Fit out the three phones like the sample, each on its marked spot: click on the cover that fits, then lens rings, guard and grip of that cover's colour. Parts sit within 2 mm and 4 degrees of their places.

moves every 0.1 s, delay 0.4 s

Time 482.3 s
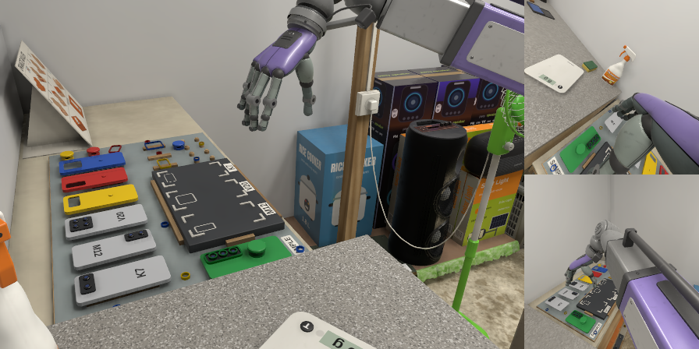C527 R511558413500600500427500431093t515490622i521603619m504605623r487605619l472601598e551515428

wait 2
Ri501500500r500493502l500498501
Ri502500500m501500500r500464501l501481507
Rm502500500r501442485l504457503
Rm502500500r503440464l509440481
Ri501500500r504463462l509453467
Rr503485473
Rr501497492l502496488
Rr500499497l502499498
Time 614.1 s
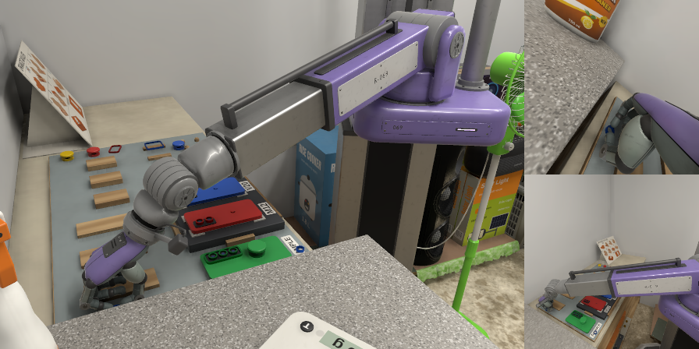C527 R443629379500600500409500459000t518534605i519559604m506536586r491532578l482532570e485573410

R501486501m500498496r500499496l501499496
R502476507500502500500m500499496r500499496l501499496
R503470516500505501500m500499496r500499496l501500497
R506475532500512500500m500499496r500499496
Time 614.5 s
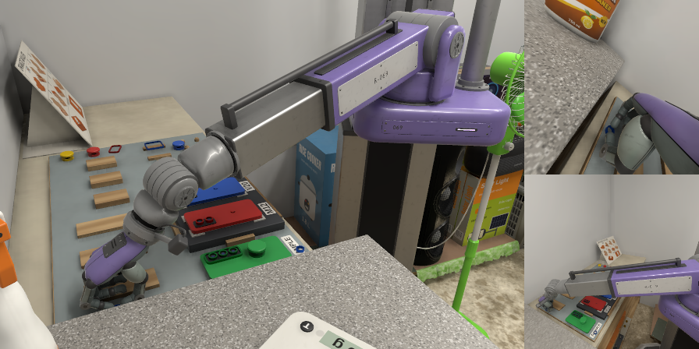C527 R443629379500600500409500459000t518534604i519558604m506534583r492531575l483531566e485573410

R509485545500517500500
R511494553500520500500m500500497r500500496l500501499
R511498554500521500500
R511500555501521500500
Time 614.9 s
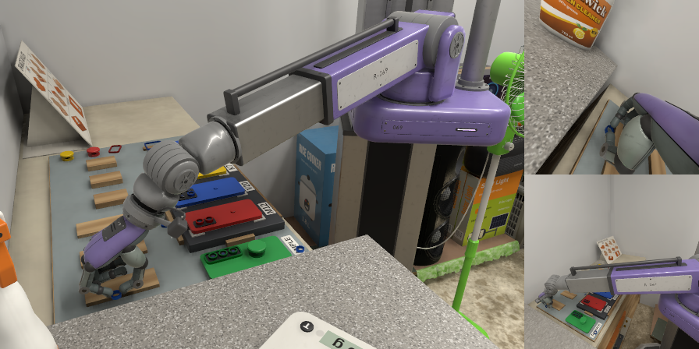C527 R443621382500600500407500462000t518535605i519559604m506533578r492529571l483530562e487566412

R510500555501521500500m500500498r500500497
R510500554501521500500
R510500554501521500500
R511500555501522500500
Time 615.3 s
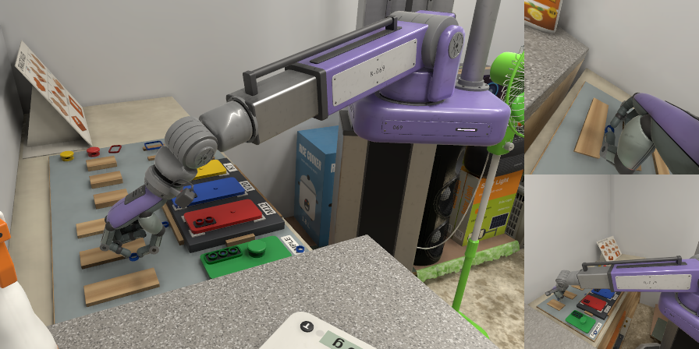C527 R447617401500600499401500487000t518535605i519559604m507532574r492529567l483531559e494562424

R511500554500521500500
R511500553501521500500
R510500553501521499500
R510500550501520499500
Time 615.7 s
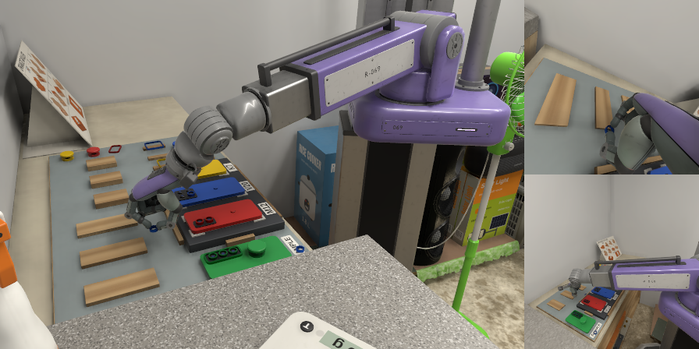C527 R451617422500600500401500516000t518535605i519559604m507532572r492529566l483531559e500562436

R508501543501517500500
R506504530501512500500
R503507517
R501505506501502500500
